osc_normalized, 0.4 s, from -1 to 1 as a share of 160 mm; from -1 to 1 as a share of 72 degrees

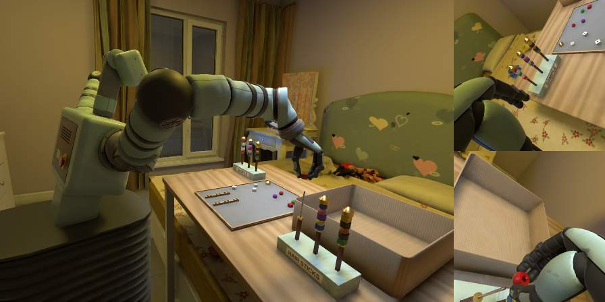R 422 -557 1012, 0 -1 -100, 73 -69 0, 12, tips 12 24 104, 18 50 105, 3 49 105. L 530 240 1078, 0 0 -100, -77 64 0, 81, tips 13 10 103, 18 -89 104, 3 -90 105. Base. Camera -140 -858 1209, 66 71 -23, 74 -67 5

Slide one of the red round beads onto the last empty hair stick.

[-0.007, -0.006, -0.004, 0.000, 0.000, 0.000, 1.00, 0.000, 0.000, 0.000, 0.000, 0.000, 0.000, 0.000, 0.000, 0.000, 0.000, 0.000, 0.000, 0.000, 0.000, 0.000, -1.00, 0.000, 0.000, 0.000, 0.000, 0.000, 0.000, 0.000, 0.000, 0.000, 0.000, 0.000, 0.000]
